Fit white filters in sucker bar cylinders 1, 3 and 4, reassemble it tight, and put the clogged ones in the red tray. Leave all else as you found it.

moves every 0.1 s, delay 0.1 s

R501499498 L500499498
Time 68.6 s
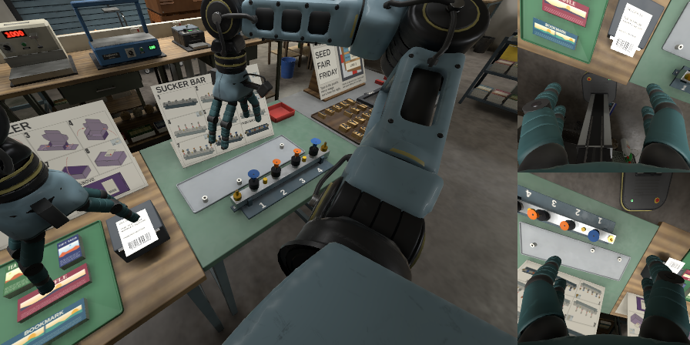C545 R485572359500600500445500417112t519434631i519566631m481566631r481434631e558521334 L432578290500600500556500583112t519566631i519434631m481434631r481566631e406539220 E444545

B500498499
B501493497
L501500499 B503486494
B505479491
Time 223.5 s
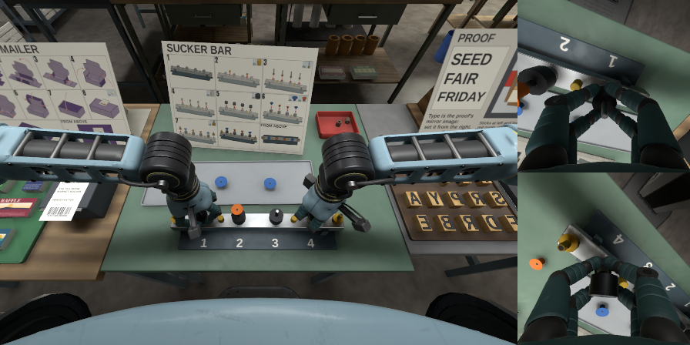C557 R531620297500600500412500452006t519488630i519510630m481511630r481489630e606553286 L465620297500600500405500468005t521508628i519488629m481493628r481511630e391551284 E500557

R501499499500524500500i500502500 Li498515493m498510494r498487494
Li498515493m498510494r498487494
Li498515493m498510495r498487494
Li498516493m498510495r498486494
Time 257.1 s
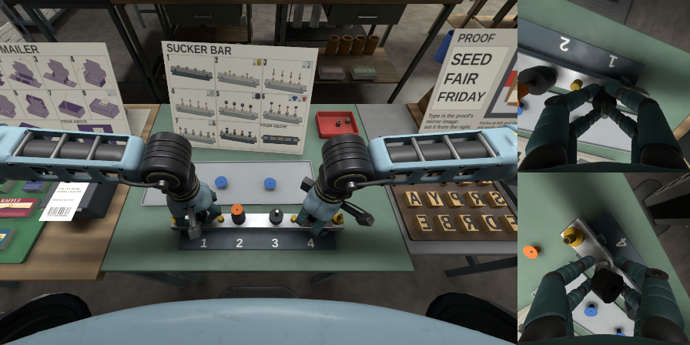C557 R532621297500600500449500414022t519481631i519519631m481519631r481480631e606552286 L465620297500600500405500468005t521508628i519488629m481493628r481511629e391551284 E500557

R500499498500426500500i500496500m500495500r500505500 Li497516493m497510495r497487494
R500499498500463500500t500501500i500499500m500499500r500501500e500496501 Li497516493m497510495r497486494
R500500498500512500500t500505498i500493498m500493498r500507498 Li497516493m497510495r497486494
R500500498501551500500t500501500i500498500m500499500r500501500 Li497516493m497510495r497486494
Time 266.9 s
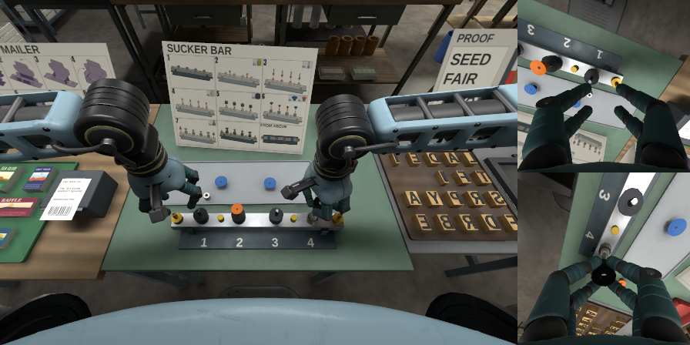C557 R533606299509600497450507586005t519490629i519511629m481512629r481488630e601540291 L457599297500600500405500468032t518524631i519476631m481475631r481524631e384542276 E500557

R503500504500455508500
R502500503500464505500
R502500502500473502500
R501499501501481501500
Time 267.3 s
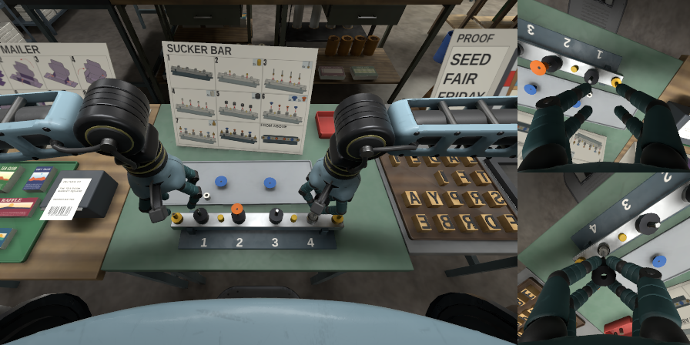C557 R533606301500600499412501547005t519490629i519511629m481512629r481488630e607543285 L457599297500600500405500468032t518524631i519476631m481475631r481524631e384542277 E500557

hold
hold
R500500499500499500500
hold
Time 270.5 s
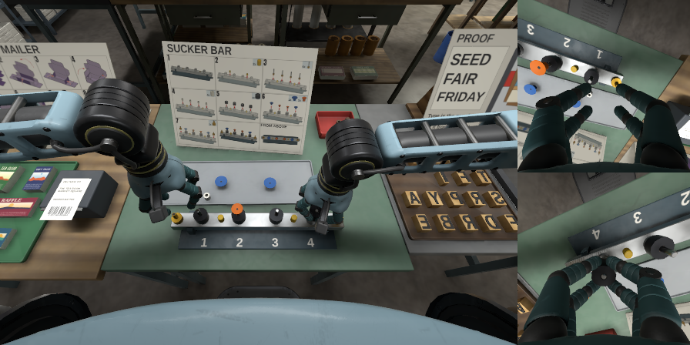C557 R532614298500600500406500534005t519490629i519511629m481512629r481488630e606546287 L457599297500600500405500468032t518524631i519476631m481475631r481524631e384542277 E500557

hold
hold
hold
R500504499
R500509499
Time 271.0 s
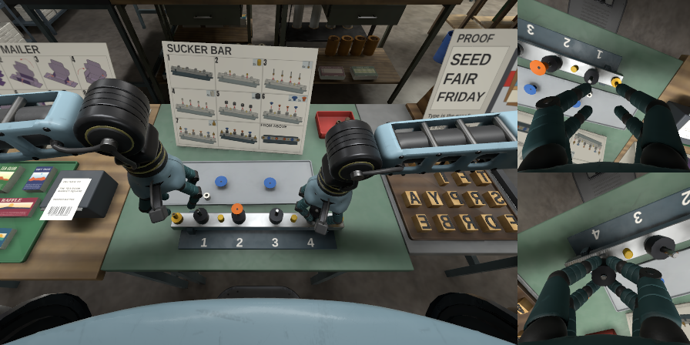C557 R532615298500600500406500534005t519490629i519511629m481512629r481488630e606546287 L457599297500600500405500468032t518524631i519476631m481475631r481524631e384542277 E500557

R500512499
R500511499500504500500
R500507499501525500500
R500503498501548500500
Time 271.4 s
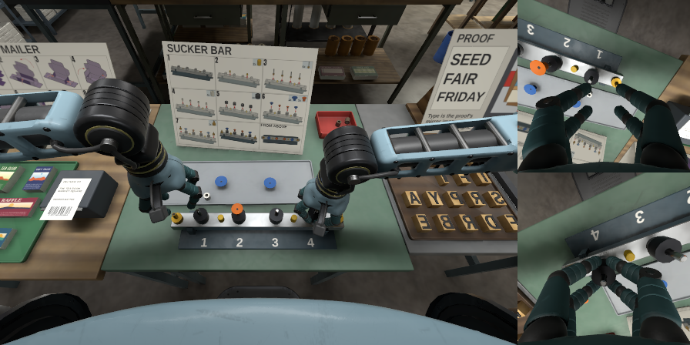C557 R532618298500600500407500537005t519490629i519511629m481512629r481488630e605548288 L457599297500600500405500468032t518524631i519476631m481475631r481524631e384542276 E500557

R500500498501565500500e502504499
R500500498500573500500
R500500499500575501500
R500500498500576501500e501503499
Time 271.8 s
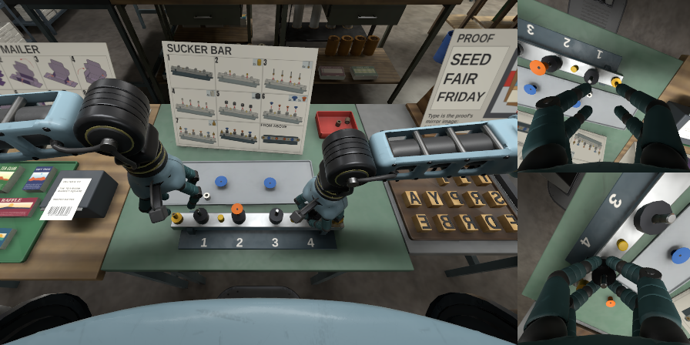C557 R532619298500600500446500584005t519490629i519511629m481513629r481488629e606549287 L457599297500600500405500468032t518524631i519476631m481475631r481524631e384542276 E500557

R501500498500576500500
R500500498500575500500
R500500498500575500500
R501500498500575500500
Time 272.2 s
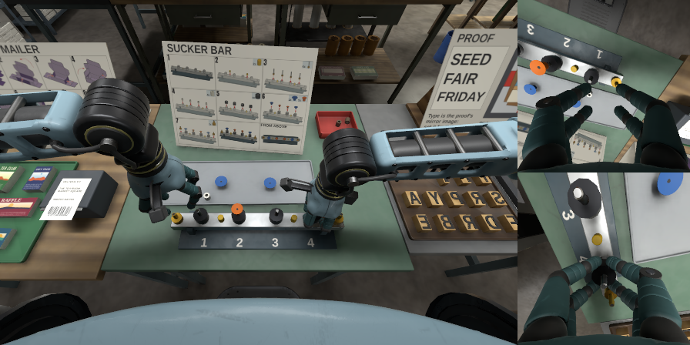C557 R532619298500600500531500595005t519490629i519511629m481513629r481489629e606550287 L457599297500600500405500468032t518524631i519476631m481475631r481524631e384542276 E500557

R501500498500576500500e500505499
R500500498500576500500
R500500498501576500500
R500500498501576500500e500503500
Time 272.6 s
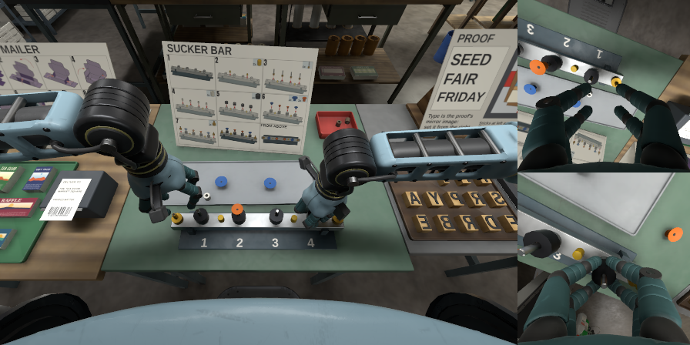C557 R532619298500600500593500537005t519490629i519511629m481512629r481489629e607552286 L457599297500600500405500468032t518524631i519476631m481475631r481524631e384542276 E500557

R500500498500576500500
R500500498500575500500
R500500498500575500500
R500500498500576500500e499504500
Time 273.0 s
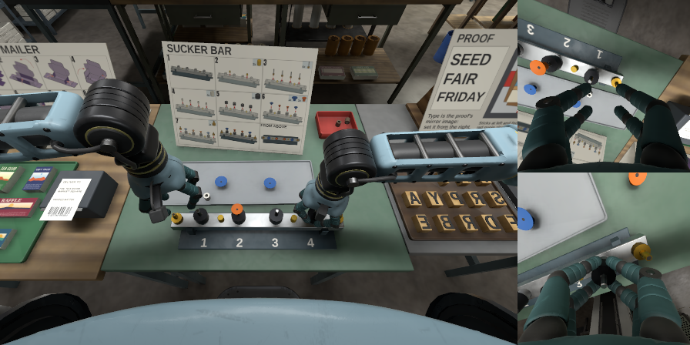C557 R532619298500600500582500443005t519490629i519511629m481512629r481488629e607554286 L457599297500600500405500468032t518524631i519476631m481475631r481524631e384542276 E500557

R500500498500576500500
R500500498500576500500
R500500498500575500500
R500500498500575500500
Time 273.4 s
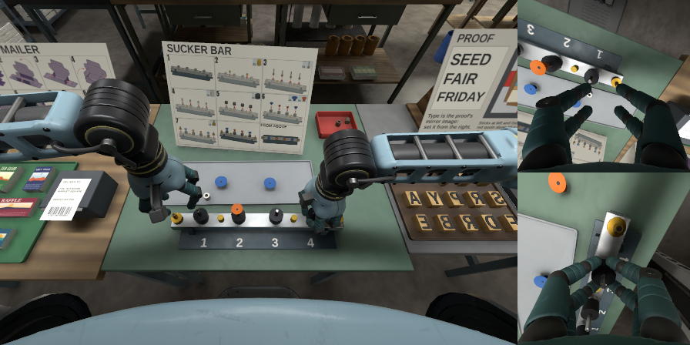C557 R532619298500600500508500400005t519490629i519510629m481512629r481488629e607556286 L457599297500600500405500468032t518524631i519476631m481475631r481524631e384542276 E500557

R500500498500576500500e499503500
R500500498500576500500
R500500498500576500500
R500500498500572500500m500489496r500512495
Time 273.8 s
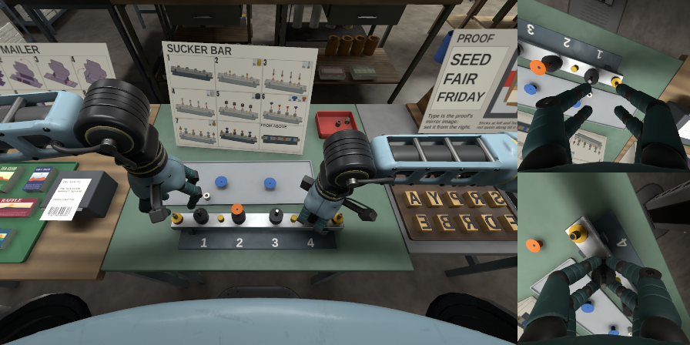C557 R532619297500600500436500423005t519490629i519510629m481512629r481488629e607557286 L457599297500600500405500468032t518524631i519476631m481475631r481524631e384542276 E500557

R500500499500551500500t500502499i500495498m500494498r500507497
R500499499500528500500t500494501i500504501m500502501r500498500
Rt500490502i500510502m500508502r500491502
Rt499489502i500511502m500509502r500490502
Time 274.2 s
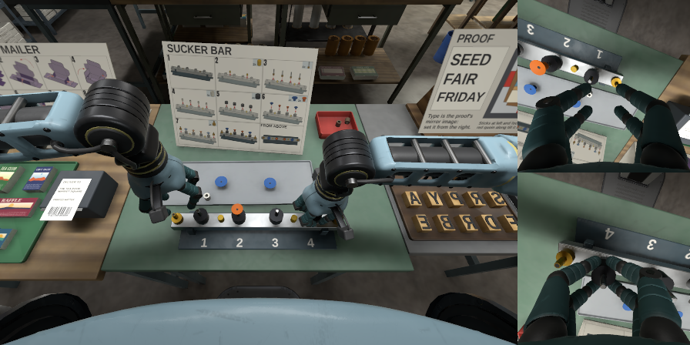C557 R532619298500600500403500478007t519488629i519511629m481513629r481487630e607559285 L457599297500600500405500468032t518524631i519476631m481475631r481524631e384542276 E500557

Rt499491501i500511501m500510501r500490501
Rt500497501i500505501m500505501r500495501
Ri500501500m500502500r500499500
Rt500501500m500499500
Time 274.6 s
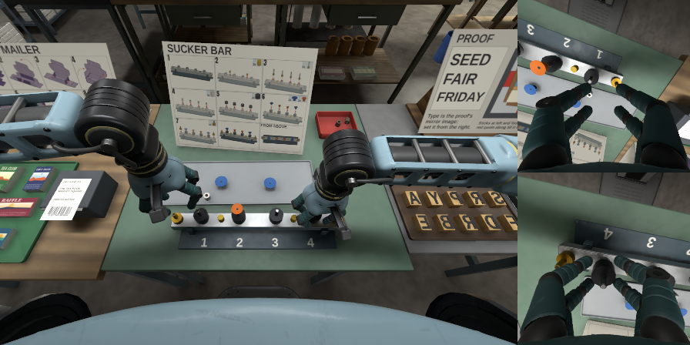C557 R532619298500600500402500480029t518477631i519522631m481522631r481477631e607559286 L457599297500600500405500468032t518524631i519476631m481475631r481524631e384542277 E500557

R500500499500486500500
R500499499500462500500
R500499499500441500500e499493502
R500499499500429500500
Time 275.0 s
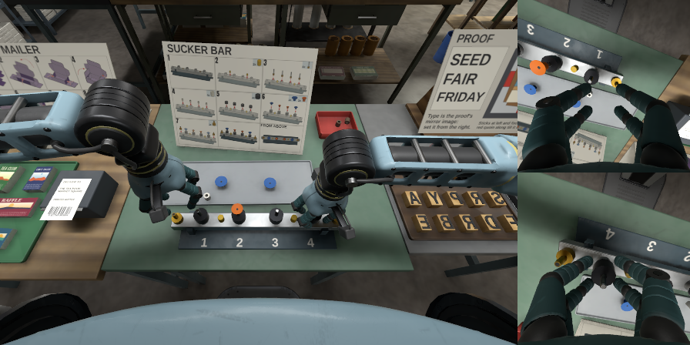C557 R532619298500600500406500465028t519478631i519522631m481522631r481478631e607559285 L457599297500600500405500468032t518524631i519476631m481475631r481524631e384542277 E500557

R500500499500425500500
R500500498500423500500
R500499499500423500500
R500499499500423500500e498494502
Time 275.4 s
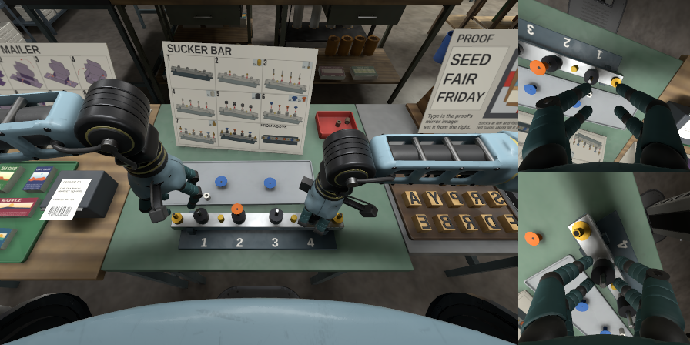C557 R531619298500600500474500403027t518478631i519522631m481522631r481478631e607556286 L457599297500600500405500468032t518524631i519476631m481475631r481524631e384542277 E500557

R500499499500423500500
R500500499500423500500
R501500499500423500500e500493501
R501500499500423500500
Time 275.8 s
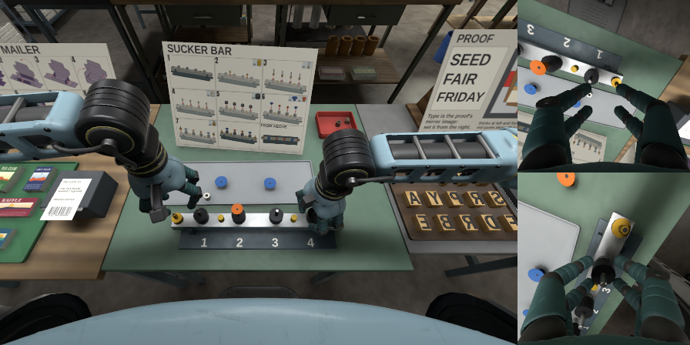C557 R531619298500600500550500414027t518478631i519522631m481522631r481478631e607555286 L457599297500600500405500468032t518524631i519476631m481475631r481524631e384542277 E500557

R501499499500423500500
R500499499500423500500
R500499499500423500500e500495501
R500499499500423501500
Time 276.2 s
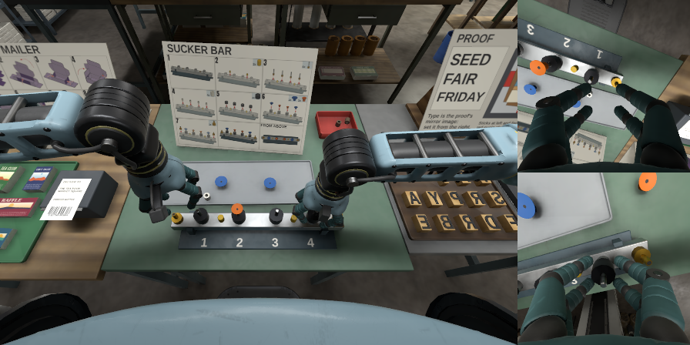C557 R532619298500600500599500486027t518478631i519522631m481522631r481478631e606553287 L457599297500600500405500468032t518524631i519476631m481475631r481524631e384542277 E500557

R500499499500423501500
R500500499500423500500e500494501
R500500499500423500500t500505500i500495500m500495500r500506500
R500499499500423500500 L500500499
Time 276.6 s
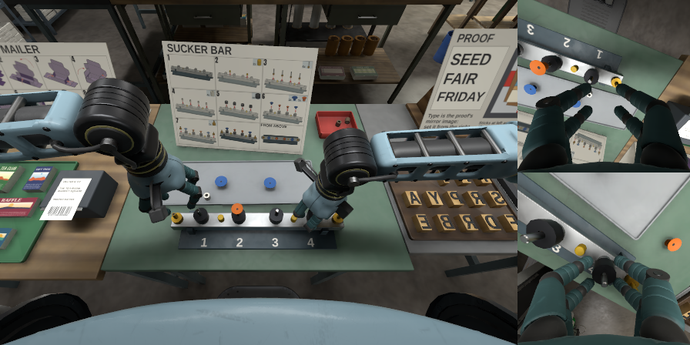C557 R532619298500600500565500576027t518478631i519522631m481521631r481478631e606551287 L457599297500600500405500468032t518524631i519476631m481475631r481524631e384542277 E500557

R500499499500423500500t500505500m500495500
R500499499500423500500t500505500i500495500m500495500r500506500e499495502
R500500499500423500500t500501500i500499500m500499500r500502500
R500500499500423500500t500504499i500494498m500494498r500506498
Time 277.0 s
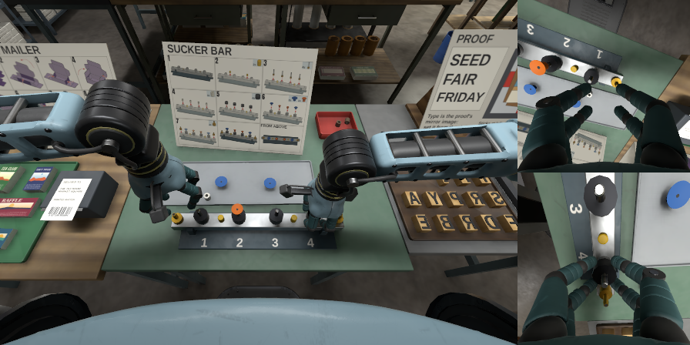C557 R532619298500600500481500598015t518485631i519516631m481516631r481485631e606550287 L457599297500600500405500468032t518524631i519476631m481475631r481524631e384543277 E500557

R500500499500450500500t500506497i500490496m500489496r500511495
R500499499500498500500t500510496i500485494m500484494r500516493e500498500
R500499499500541500500m500487494r500514494e499500501
R500499498500566500500t500507498i500489496m500489496r500511496
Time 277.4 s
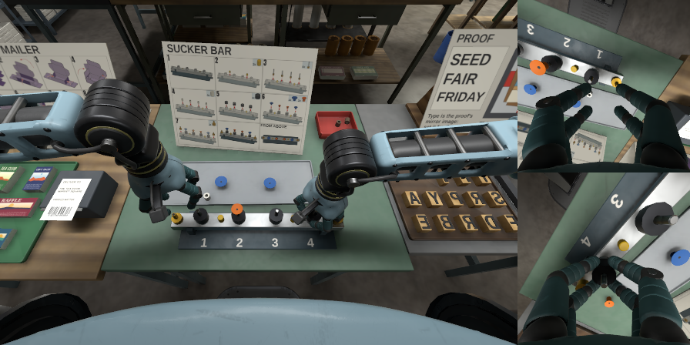C557 R532619298500600500442500582008t519488630i519512630m481512630r481489630e606549287 L457599297500600500405500468032t518524631i519476631m481475631r481524631e384542276 E500557

R500499498500574500500t500507497i500488495m500487494r500512495
R500499498500577500500i500487495r500513495
R500499499500577500500m500486494e500502500
R500499499500577500500
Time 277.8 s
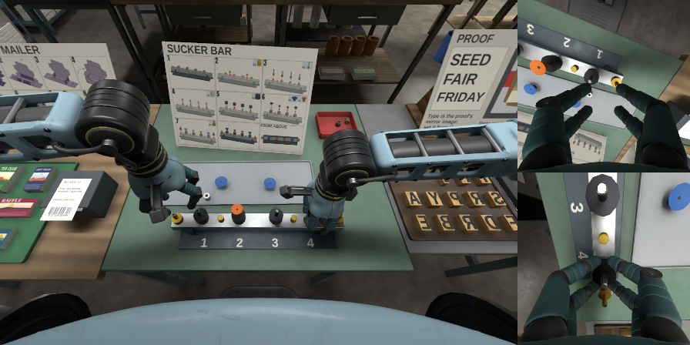C557 R532619297500600500512500599007t519489629i519512630m481512630r481489630e606551287 L457599297500600500405500468032t518524631i519476631m481475631r481524631e384543276 E500557

R500499498500577500500
R500499498501577500500
R500499498501577500500
R500499498500577500500e501504499
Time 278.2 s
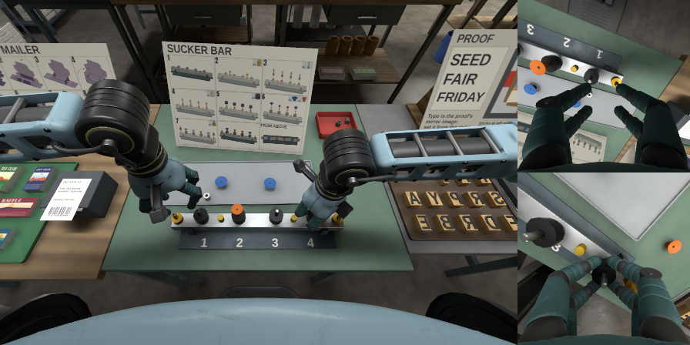C557 R532619297500600500590500543007t519489629i519512630m481511630r481489630e606552286 L457599297500600500405500468032t518524631i519476631m481475631r481524631e384543276 E500557

R500499498500577500500
R500499498500577500500
R500499498500577499500
R500499498500577500500e499503500
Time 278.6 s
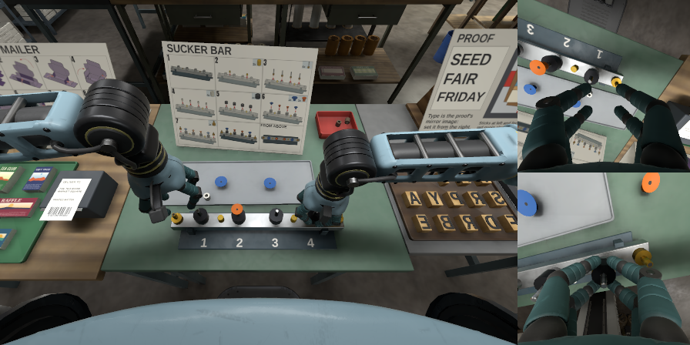C557 R532619297500600500594500467007t519489629i519512630m481511630r481489630e607553286 L457599297500600500405500468032t518524631i519476631m481475631r481524631e384542276 E500557

R500499498500578500500
R500499499500578500500
R500499499500577500500t499507498m501488495
R500499499500577500500
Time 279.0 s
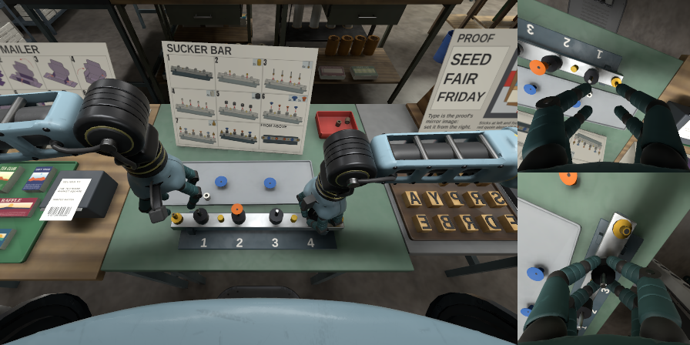C557 R531619297500600500521500402007t519489629i519511630m481511630r481489630e607555286 L457599297500600500405500468032t518524631i519476631m481475631r481524631e384542276 E500557

R500499499500577500500e498504500
R500499498500577500500t499506497i501489495m501489495r501512494
R500499498500577500500t499503499i500495498m500494498r500506498
R500499498500577500500t501500500i500499500m500499500r500501500
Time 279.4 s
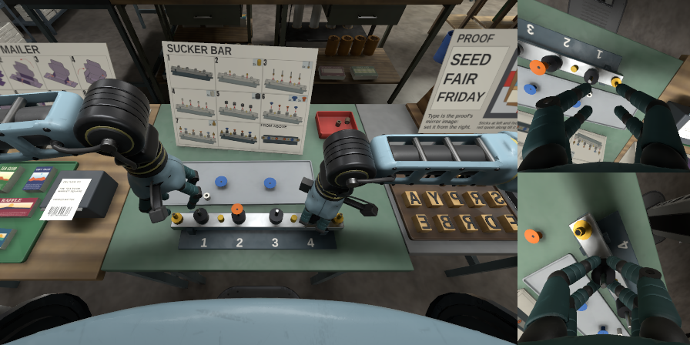C557 R531619298500600500437500422007t519489630i519511630m481511630r481489630e607557286 L457599297500600500405500468032t518524631i519476631m481475631r481524631e384542276 E500557

R501499498500564500500t500498500i500502500m500502500r500498500
R501499498500540500500t500496500i500504500m500504500r500496500
Rt499492500i500508500m500508500r500492500
Rt499491501i500509500m500509500r500491500
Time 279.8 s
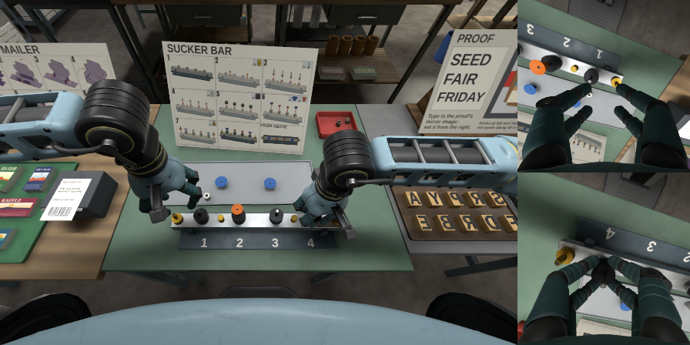C557 R532619297500600500403500478013t519485630i519514630m481514631r481485631e607559285 L457599297500600500405500468032t518524631i519476631m481475631r481524631e384542276 E500557

Rt499494501i500508501m500509500r500491500
Ri500503500m500504500r500496500
R500500500500496500500r500499500e498496502
R500500500500475500500i500499500m500499500r500502500e498495502
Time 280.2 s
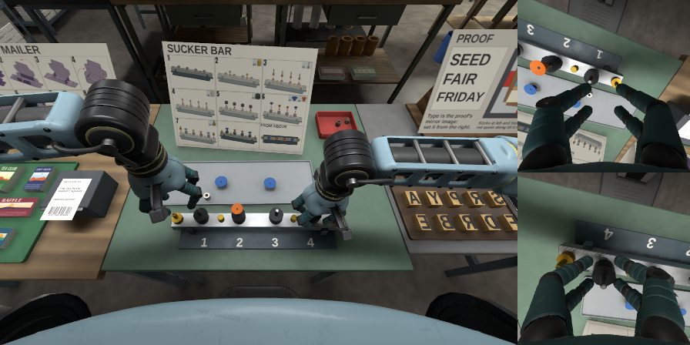C557 R532619297500600500402500480028t518478631i519522631m481523631r481477631e607559285 L457599297500600500405500468032t518524631i519476631m481475631r481524631e384543277 E500557

R500500499500451500500
R500499499500433500500r500501500
R500499499500426500500
R500500499500424500500e499493502
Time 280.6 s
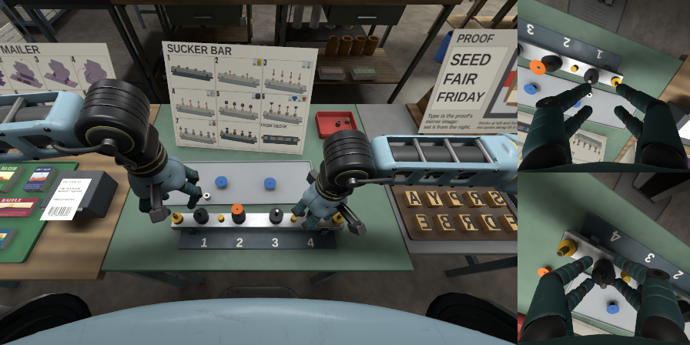C557 R532619298500600500420500440027t518478631i519521631m481522631r481478631e607558286 L457599297500600500405500468032t518524631i519476631m481475631r481524631e384542277 E500557

R500500499500423500500
R500500499500423500500
R500499499500423500500
R500499499500423500500
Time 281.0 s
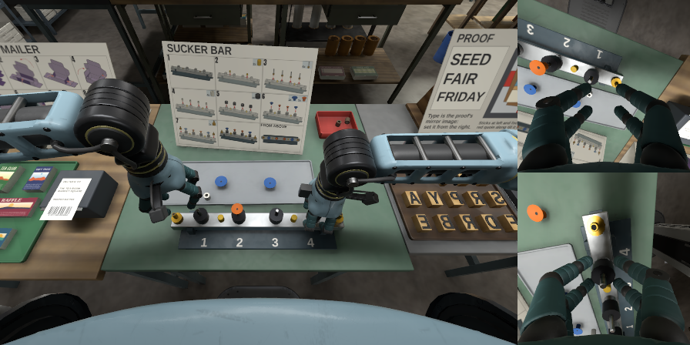C557 R532619298500600500497500400027t518478631i519521631m481522631r481478631e607556286 L457599297500600500405500468032t518524631i519476631m481475631r481524631e384542276 E500557

R500499499500423500500e499492502
R500500499500423500500
R500500499500423500500
R500500499500423500500
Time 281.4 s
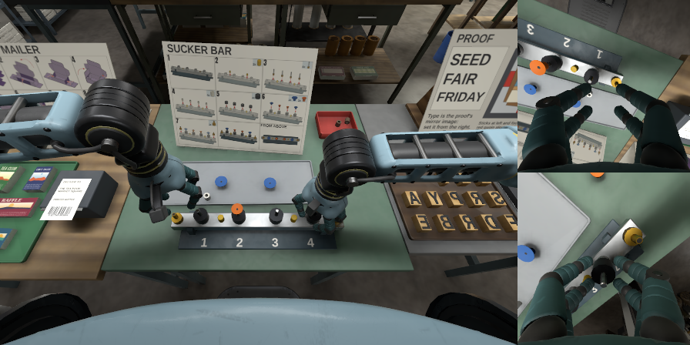C557 R532619298500600500576500435027t518478631i519521631m481522631r481478631e606554287 L457599297500600500405500468032t518524631i519476631m481475631r481524631e384543277 E500557

R500499499500423500500
R500499499500423500500e501494501
R500499499500423501500
R501500499500423501500
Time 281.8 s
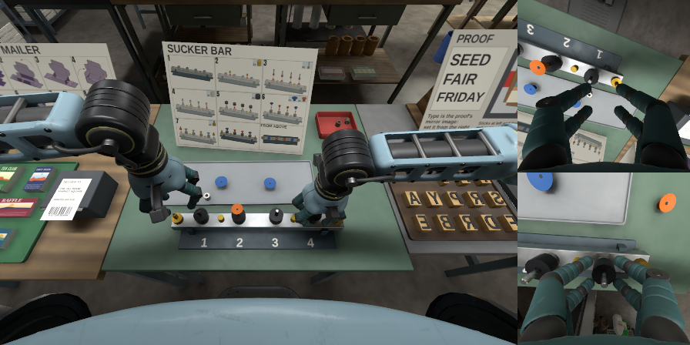C557 R531619298500600500598500519027t518478631i519521631m481522631r481478631e606553287 L457599297500600500405500468032t518524631i519476631m481475631r481524631e384543277 E500557

R501500499500423500500t500505500i500496500m500496500r500505500
R500500499500423500500e499493502
R500499499500423500500t500505500i500496500
R500499499500423500500t500505500i500496500m500496500r500505500
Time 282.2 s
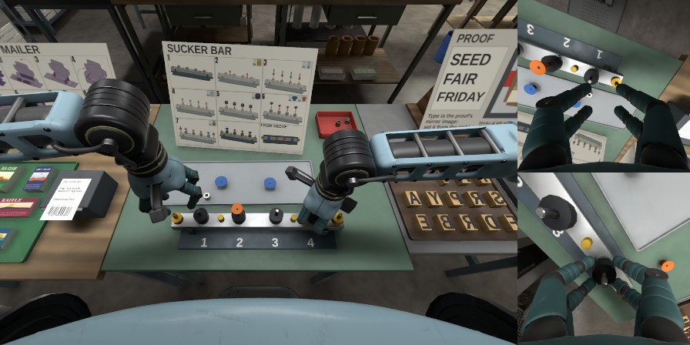C557 R532619298500600500536500593020t518482631i519518631m481519631r481482631e606550287 L457599297500600500405500468032t518524631i519476631m481475631r481524631e384542277 E500557

R500499499500423500500t500504500i500496500m500496500r500504500
R500500499500423500500i500496500
R500500499500432500500i500499500m500500501r500501500e499494501
R500500499500473500500t500504498i500494498m500494498r500507497
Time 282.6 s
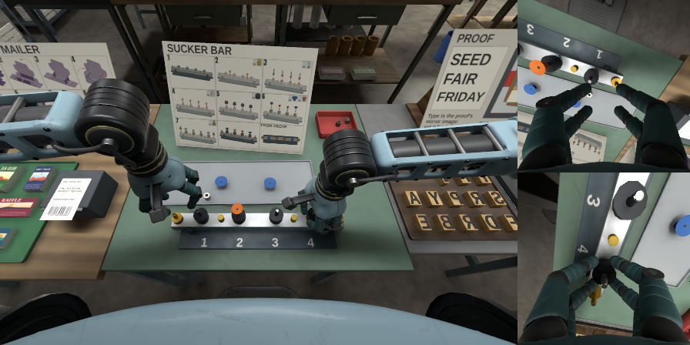C557 R532619298500600500459500591013t518486631i519515631m481516631r481485631e606549287 L457599297500600500405500468032t518524631i519476631m481475631r481524631e384542277 E500557

R500499499500521500500t500508496i500488495m500488495r500513494
R500500499500556500500t500510496i500485494m500485494r500517493
R500499499500572500500t500508497m500486494r500515494
R500499499500576500500e501502500
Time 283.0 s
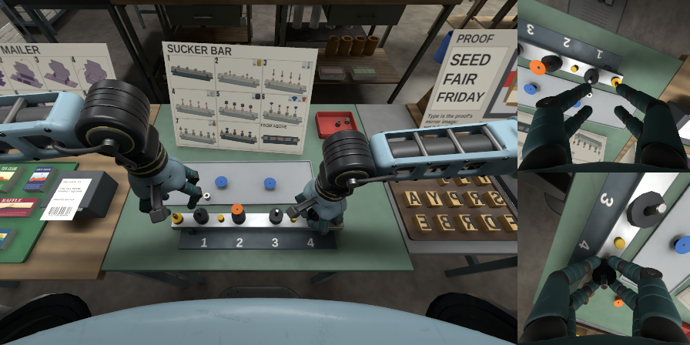C557 R532619297500600500458500591007t519489630i519512630m481514630r481487630e606549287 L457599297500600500405500468032t518524631i519476631m481475631r481524631e384543276 E500557

R501499499500577500500
R501499499500577500500
R501499499500577500500
R501499499501577500500
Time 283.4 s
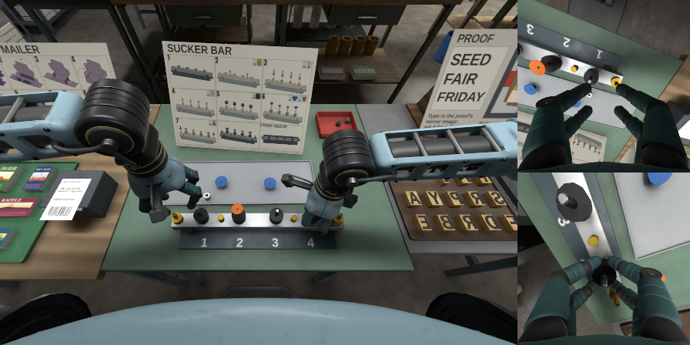C557 R532619298500600500544500590007t519490630i519512630m481513630r481488630e606550287 L457599297500600500405500468032t518524631i519476631m481475631r481524631e384542276 E500557

R501499498501577500500
R501499498500577500500e500504499
R501499498500577500500
R501499498500577500500
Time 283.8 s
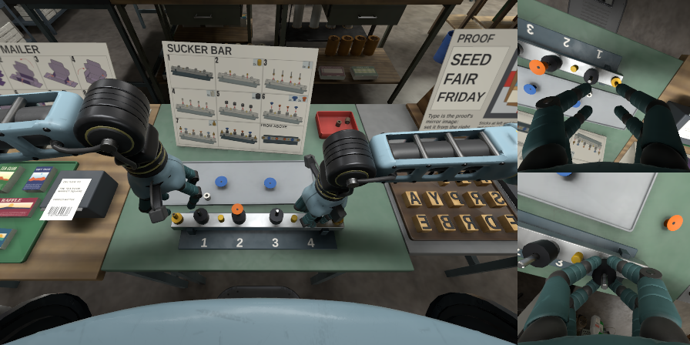C557 R532619298500600500599500511007t519489630i519512630m481513630r481487630e607553286 L457599297500600500405500468032t518524631i519476631m481475631r481524631e384542276 E500557

R501499498500577499500
R500499498500577500500e500503500
R500499498500577500500
R500499497500577500500
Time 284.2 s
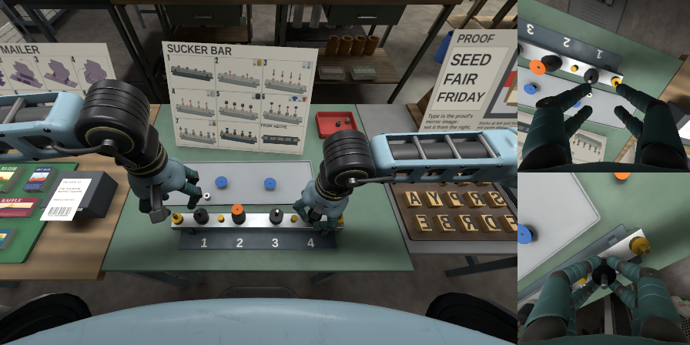C557 R532619298500600500578500437006t519489630i519512630m481513630r481487630e607554286 L457599297500600500405500468032t518524631i519476631m481475631r481524631e384542276 E500557

R500499498500578500500
R500499498500578500500
R500499498500577500500e498504500
R500499498500577500500
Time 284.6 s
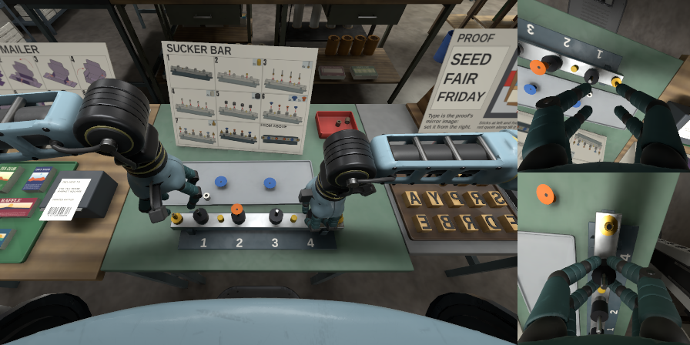C557 R532619298500600500499500400006t519489630i519512630m481513630r481487630e607556286 L457599297500600500405500468032t518524631i519476631m481475631r481524631e384542276 E500557

R500499498500577500500t500504498i500492496m500491496r500510495
R500499498500577500500t500501500i500497499m500497499r500504499
R500499498500573500500t500499500i500501500m500501500r500499500e499503500
R500499498500552500500t500497500i500503500m500503500r500497500
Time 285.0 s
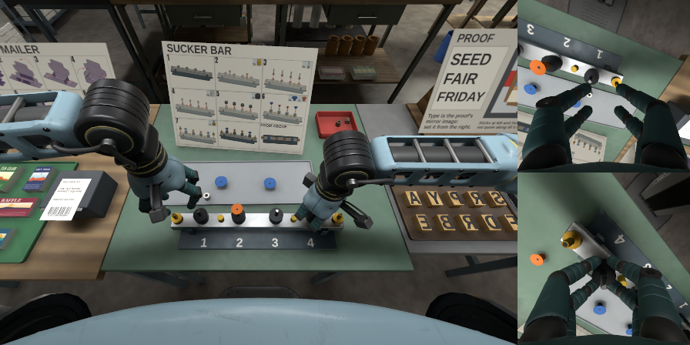C557 R532619297500600500421500438007t519489630i519512630m481513630r481486630e607558285 L457599297500600500405500468032t518524631i519476631m481475631r481524631e384542276 E500557

R500499499500528500500t500495500i500505500m500505500r500495500
Rt500492500i500508500m500507500r500493500
Rt500493501i500507501m500508500r500493500
R500500499m500504501r500496500
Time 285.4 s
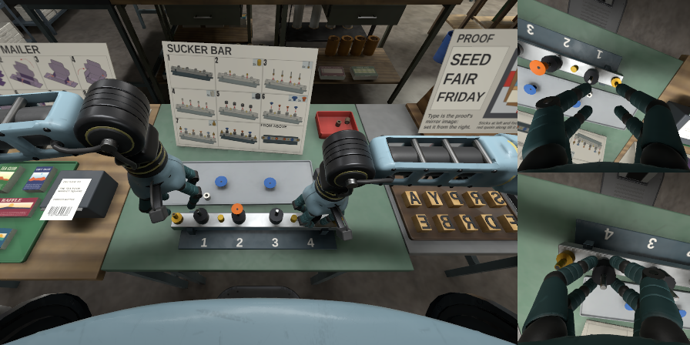C557 R532619298500600500402500479017t519483630i519517630m481518630r481482631e607558286 L457599297500600500405500468032t518524631i519476631m481475631r481524631e384542276 E500557

Rm500501501r500499500
R500500499500487500500
R500500499500463500500m500499500
R500499499500441500500
